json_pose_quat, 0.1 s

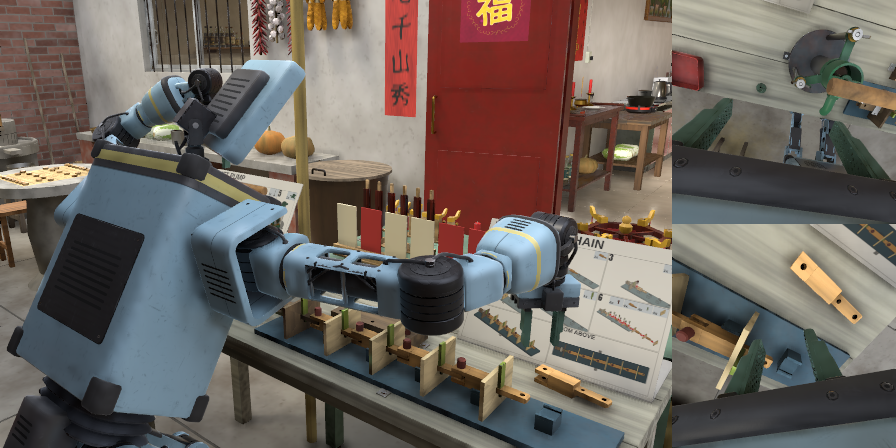R 414 -645 121, 0 1 -100, 67 -74 -1, 45. L 389 270 368, 0 0 -100, 0 -100 0, 110. Base. Camera -585 -997 648, 73 62 -29, 64 -76 -2
{"right": {"position": [0.414, -0.645, 0.121], "rotation": [0.005, -0.933, -0.360, -0.001], "gripper": 0.045}, "left": {"position": [0.389, 0.270, 0.368], "rotation": [0.000, -1.000, 0.000, 0.000], "gripper": 0.110}, "base": [0.000, 0.000, 0.000]}

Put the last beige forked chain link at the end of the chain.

{"right": {"position": [0.445, -0.659, 0.115], "rotation": [0.002, -0.874, -0.486, -0.003], "gripper": 0.051}}
